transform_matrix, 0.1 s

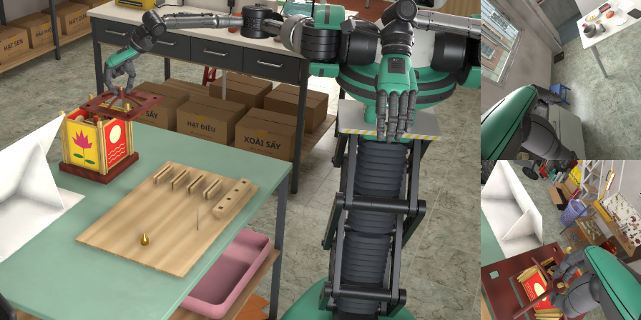R 13 -783 292, 1 0 -100, 20 -98 0, 18, tips 15 27 124, 24 60 124, 6 60 125, -10 42 56, -22 42 51. L 488 -92 483, 0 0 -100, -100 0 0, 96, tips 15 12 123, 21 -106 124, 4 -106 125, -13 -107 122, -28 -104 102. Base. Camera 1679 -267 1056, -86 -8 -50, -11 99 3
right matrix: 0.979 0.204 0.005 0.013 0.204 -0.979 -0.001 -0.783 0.005 0.002 -1.000 0.292; gripper: 0.018; thumb: 0.015 0.027 0.124; index: 0.024 0.060 0.124; middle: 0.006 0.060 0.125; ring: -0.010 0.042 0.056; little: -0.022 0.042 0.051
left matrix: 0.000 -1.000 -0.004 0.488 -1.000 0.000 -0.002 -0.092 0.002 0.004 -1.000 0.483; gripper: 0.096; thumb: 0.015 0.012 0.123; index: 0.021 -0.106 0.124; middle: 0.004 -0.106 0.125; ring: -0.013 -0.107 0.122; little: -0.028 -0.104 0.102
base: 0.000 0.000 0.000

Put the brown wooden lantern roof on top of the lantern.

right matrix: 0.979 0.203 0.003 -0.019 0.203 -0.979 -0.007 -0.830 0.002 0.007 -1.000 0.300; gripper: 0.003; thumb: 0.016 0.046 0.118; index: 0.022 0.053 0.122; middle: 0.006 0.050 0.120; ring: -0.011 0.042 0.056; little: -0.021 0.041 0.052
left matrix: 0.000 -1.000 -0.004 0.488 -1.000 0.000 -0.001 -0.092 0.001 0.004 -1.000 0.483
